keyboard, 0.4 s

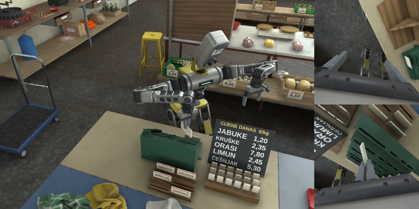R 170 970 1106, 1 100 -1, -88 1 -47, 5. L 607 938 1314, 0 100 0, -90 0 -44, 110. Base. Camera 1235, 0 59 81, 100 0 0

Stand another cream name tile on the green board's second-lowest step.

R> d39 f95 w59 k1 q34 j1 x5
